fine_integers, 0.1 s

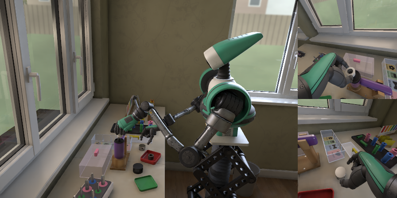R 444 -132 808, 33 37 -87, 75 -66 0, 35, tips 15 12 124, 15 82 125, 7 44 74, -10 40 66, -21 39 59. L 553 108 976, 29 -34 -89, -75 -66 1, 13, tips 15 -26 124, 15 -65 125, 6 -45 63, -10 -42 56, -22 -42 51. Base. Camera 274 1236 1563, 11 -94 -32, -99 -13 4
44412,-13177,80824,-25909,-11820,-6953,3516,1504,1244,12436,1472,8162,12547,653,4358,7417,-974,3985,6607,-2120,3945,5943,55253,10756,97622,26268,-11777,6185,1346,1543,-2647,12379,1502,-6518,12460,642,-4468,6274,-1049,-4235,5584,-2193,-4188,5082,0,0,0

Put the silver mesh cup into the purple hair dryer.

45052,-12398,79033,-25910,-11806,-6948,3323,1507,1356,12435,1472,7998,12547,653,4377,7363,-979,3980,6600,-2111,3846,5981,55783,10097,96485,26235,-11775,6300,0,1443,-3547,12179,1602,-5718,12260,643,-4475,6273,-1049,-4336,5584,-2149,-4185,5078,4,-3,3
